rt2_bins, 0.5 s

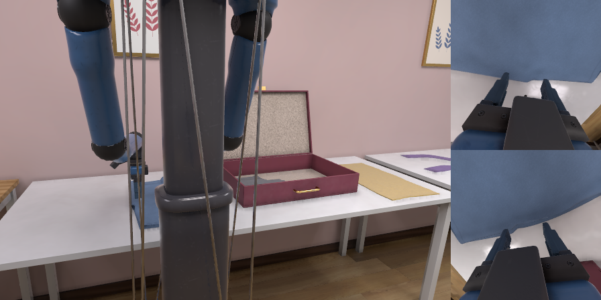R 495 -118 71, 0 2 -100, 100 6 0, 69. L 481 107 70, 0 0 -100, -100 1 0, 69. Base. Camera -766 146 566, 92 -31 -25, -32 -95 2

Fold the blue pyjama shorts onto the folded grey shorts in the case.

0 118 139 101 123 128 116 67 129 125 99 128 128 128 68 128 128 128
